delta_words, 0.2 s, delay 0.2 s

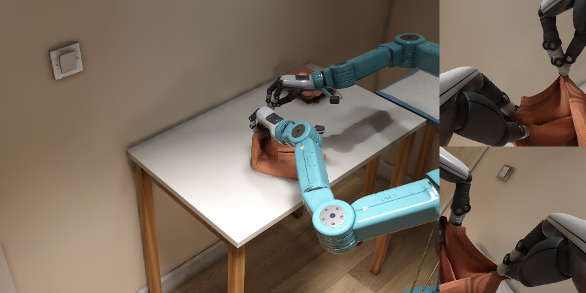R 159 942 1442, -58 81 -7, -81 -57 12, 0, tips 13 49 123, 21 45 124, 3 53 127. L 112 958 1346, -29 80 52, 58 58 -57, 0, tips 15 -38 125, 22 -51 126, 5 -50 125. Base. Camera 1097, 0 60 80, 100 0 0

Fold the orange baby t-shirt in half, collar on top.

R right 8 near 4 tipleft 1t507533480i496477487m502484491 L right 7 near 4 tipaway 0t506458477i496528485m500512493
